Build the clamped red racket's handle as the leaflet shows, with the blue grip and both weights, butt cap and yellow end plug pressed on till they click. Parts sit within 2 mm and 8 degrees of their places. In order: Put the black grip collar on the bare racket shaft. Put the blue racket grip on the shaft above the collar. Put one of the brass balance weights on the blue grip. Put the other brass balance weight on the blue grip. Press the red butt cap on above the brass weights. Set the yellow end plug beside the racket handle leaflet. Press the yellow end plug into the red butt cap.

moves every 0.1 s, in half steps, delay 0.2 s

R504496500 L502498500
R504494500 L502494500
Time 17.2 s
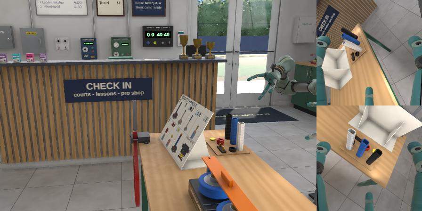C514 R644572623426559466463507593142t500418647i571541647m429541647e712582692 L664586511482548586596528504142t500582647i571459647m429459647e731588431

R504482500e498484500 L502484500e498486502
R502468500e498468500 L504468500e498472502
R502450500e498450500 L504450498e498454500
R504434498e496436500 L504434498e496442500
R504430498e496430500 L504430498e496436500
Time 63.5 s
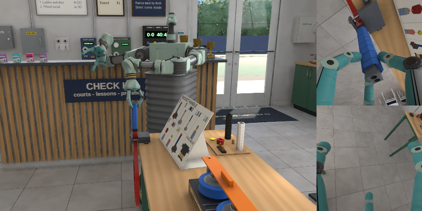C514 R393538698473559424408507538142t500418647i571541647m429541647e391547795 L464595622509595472599495515035t500527646i521487646m479487646e529540632

Lt500502500
hold
hold
L502482502
L502452502
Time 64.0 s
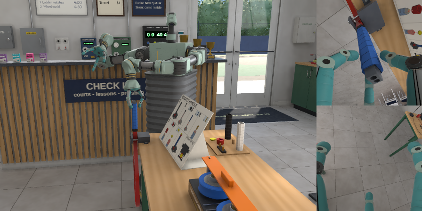C514 R393538698473559424408507538142t500418647i571541647m429541647e391547795 L464595622509595472599495515045t500531646i526485646m473484646e529540633

L504416502t500492500i494504500m506504500
L504384502t500489500i491506500m509506500
L522372504500500502500t500489500i491506500m509506500
L554376506496500506500t500499500i499501500m501501500e550410480
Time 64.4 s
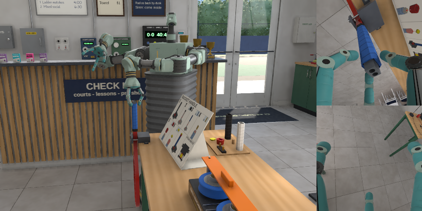C514 R393538698473559424408507538142t500418647i571541647m429541647e391547795 L464590622509595472599495515043t500529646i526485646m474485646e529536632

L592396508494500510500t500494498i492504497m508504497
L624422508492500514500t500499500i498501500m502501500
L644442504492500516500t500494498i492504497m508504497
L654460500492498514500t500490496i488507494m512507494e660476464
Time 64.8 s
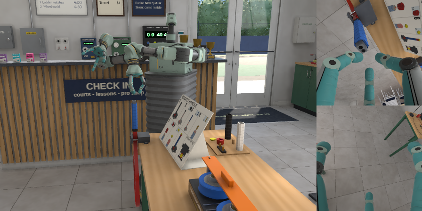C514 R393538698473559424408508538142t500418647i571541647m429541647e391547795 L469572623507595470599498515026t500520646i518490646m482490646e535522629

L658472496494498512500t500501501i500500501m500500501e660488474
L658482490494498510500t500498499i497502499m503502499e660500484
L658490484496498506500t500505503i506496504m494496504e660508494
L658498478496496504500t500499500i499501500m501501500e660518504
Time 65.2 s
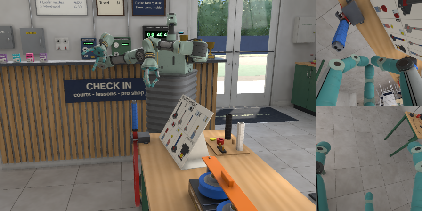C514 R393538698473559424408507538142t500418647i571541647m429541647e391547794 L491565623499594466599507515005t500512643i508495642m491495642e559516624

L656504472t500495498i494504497m506504497e660532512
L654510466498496502500t500502501i503498502m497498502
L652518462500496500500m495497503
L650526458500494498500
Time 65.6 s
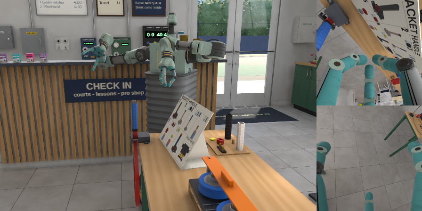C514 R393538698473559424408508538142t500418647i571541647m429541647e391547795 L514564619496593464598510516008t500514645i510495644m490494644e583518623

L646534454502494496500
L642540448504494496500
Re498494500 L638550446506496496500e616562560
L632558442508496496500
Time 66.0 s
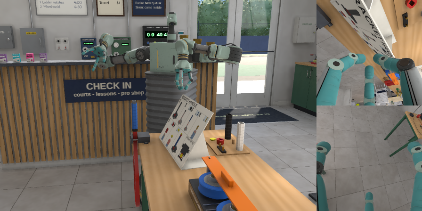C514 R393538698473559424408507538142t500418647i571541647m429541647e391547795 L536567613497593463598510518018t500517646i514492646m486492647e607524629

L626568440510496496500
L620578438512494496500
L612588438516494496500
L602598438518496496500
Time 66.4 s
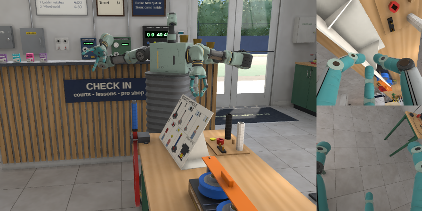C514 R393538698473559424408507538142t500418647i571541647m429541647e391547795 L553575606499594467598508520018t500517646i514492647m485492647e624533638

L592608442520496498500
L580618444520496500500
L568628452522496502500
L556636458524496502500
